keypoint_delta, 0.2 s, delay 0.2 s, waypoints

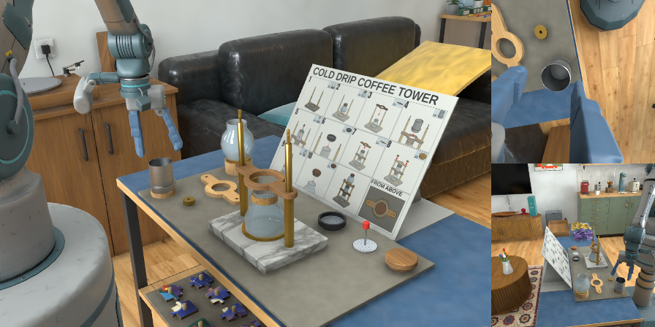R -252 421 1093, 0 100 0, -100 0 -9, 70. Base. Camera 542, -2 39 92, 100 4 0

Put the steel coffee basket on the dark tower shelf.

R501500499499500501499500501 B500501500
